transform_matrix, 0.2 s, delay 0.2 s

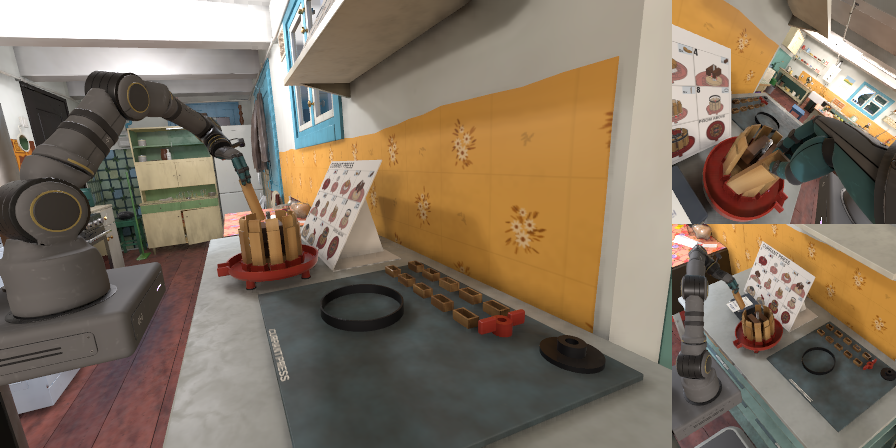R 395 273 236, 27 -18 -94, 18 -96 23, 4, tips 13 31 104, 18 47 105, 4 48 105. Base. Camera 358 -641 282, 29 93 -20, 95 -31 -8
matrix: 0.946 0.176 0.272 0.395 0.230 -0.956 -0.182 0.273 0.228 0.235 -0.945 0.236; gripper: 0.004; thumb: 0.013 0.031 0.104; index: 0.018 0.047 0.105; middle: 0.004 0.048 0.105
base: 0.000 0.000 0.000

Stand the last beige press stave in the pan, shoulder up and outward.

matrix: 0.966 -0.012 0.259 0.406 0.049 -0.972 -0.228 0.241 0.254 0.233 -0.939 0.174; gripper: 0.000; thumb: 0.013 0.041 0.100; index: 0.018 0.042 0.103; middle: 0.004 0.043 0.103
